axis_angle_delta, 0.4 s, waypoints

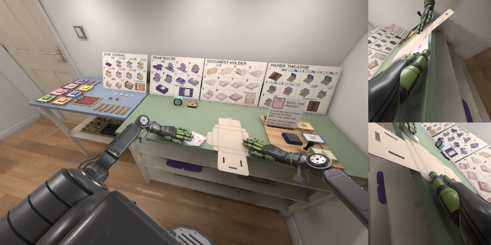R 581 -101 755, 11 31 -94, 29 90 33, 29, tips 56 104 74, 27 143 97, 4 153 102, -17 145 97, -40 123 85. L 444 315 755, 17 -28 -95, -46 83 -32, 30, tips 55 -104 75, 26 -144 97, 4 -154 101, -18 -145 98, -40 -123 85. Base. Head 31 42. Camera 91 44 1320, 64 38 -67, 52 -86 0

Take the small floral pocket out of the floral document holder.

right position: 0.0 -0.3 0.6; rotation: -0.86 0.50 -0.06 1.9; gripper: 2.3; thumb: 0.0 0.0 0.0; index: 0.0 -0.3 0.2; middle: -0.1 -1.0 1.0; ring: 0.0 -0.1 0.1; little: 0.1 0.0 0.1
left position: -0.6 3.5 -0.6; rotation: 0.11 0.07 -0.99 12.4; gripper: 1.6; thumb: 0.1 0.1 0.0; index: 0.1 0.2 0.2; middle: -0.1 1.0 1.0; ring: 0.1 -0.1 -0.2; little: 0.0 0.0 0.1
base: 0.0 0.0 0.0
